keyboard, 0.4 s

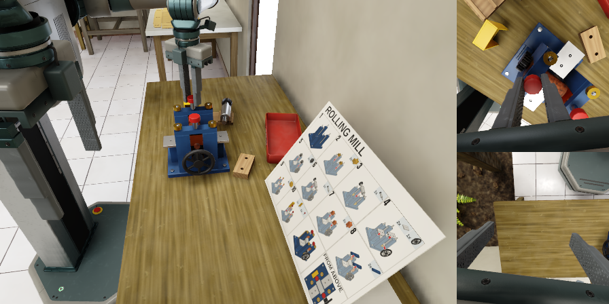R -220 285 316, 0 100 0, 2 0 100, 128. L -108 427 796, 0 100 -1, 82 0 -57, 28. Base. Camera 1424, 0 62 79, 100 0 0

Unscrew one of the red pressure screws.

L> a1 s1 q48 x9
